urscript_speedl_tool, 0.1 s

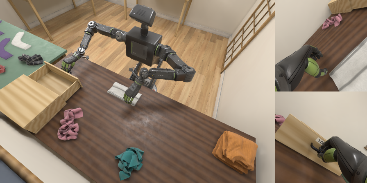R -573 818 748, -34 71 -62, -33 -70 -63, 0, tips 16 43 124, 22 53 125, 3 51 125, -12 56 121, -28 56 109. L -22 772 463, -6 100 -7, 68 9 72, 46, tips 15 -16 124, 21 -77 125, 4 -77 125, -13 -77 121, -27 -80 109. Base. Camera 886, 4 83 56, 100 -5 0

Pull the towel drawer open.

speedl(in_tool([0.004, -0.022, -0.021, 0.00, 0.00, 0.00]), a=5) # right
rq_move(255) # right
set_thumb([0.000, 0.000, 0.000]) # right
set_index([0.000, 0.000, 0.000]) # right
set_middle([0.000, 0.000, 0.000]) # right
set_ring([0.000, 0.000, 0.000]) # right
set_little([0.000, 0.000, 0.000]) # right
speedl(in_tool([0.000, 0.000, 0.000, 0.00, 0.00, 0.00]), a=5) # left
rq_move(133) # left
set_thumb([0.000, 0.000, 0.000]) # left
set_index([0.000, 0.000, 0.000]) # left
set_middle([0.000, 0.000, 0.000]) # left
set_ring([0.000, 0.000, 0.000]) # left
set_little([0.000, 0.000, 0.000]) # left
set_base([0.000, 0.000, 0.00])
